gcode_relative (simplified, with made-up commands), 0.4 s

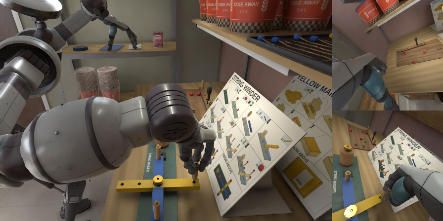R 502 -785 1011, 0 1 -100, 94 33 0, 5, tips 22 46 153, 34 70 154, 9 71 154. L 509 15 1203, 0 0 -100, -100 0 0, 119, tips 21 14 152, 30 -130 154, 6 -130 154. Camera 270 -1134 1406, 35 81 -47, 91 -41 -2

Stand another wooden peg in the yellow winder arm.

T1 G91 G1 X1.0 Y0.2 Z-6.3 A-0.4 B-0.2 C0.5 S0.0
